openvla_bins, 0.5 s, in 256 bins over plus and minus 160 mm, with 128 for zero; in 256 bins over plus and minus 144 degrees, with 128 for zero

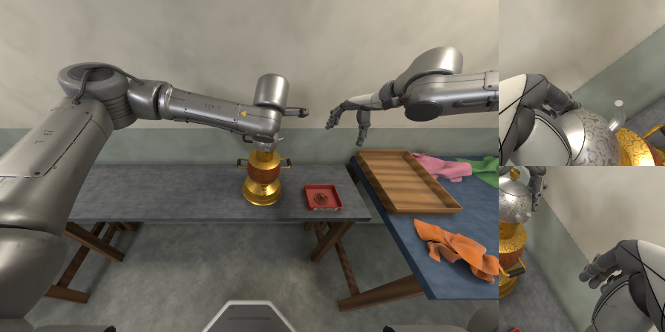R 302 -105 558, 1 69 72, -48 -63 61, 94, tips 10 -4 134, 25 107 136, 7 106 135, -12 106 131. L 66 -94 620, 0 70 72, 0 72 -70, 91, tips 10 3 134, 25 -103 137, 7 -105 136, -11 -104 131. Base. Head 0 46. Camera 683, 0 -69 -72

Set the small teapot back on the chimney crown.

128 128 128 128 128 128 233 128 128 128 128 128 128 128 128 128 128 128 128 128 112 112 128 128 128 254 127 134 127 128 121 126 127 122 128 128 122 128 128 128 128 128 128
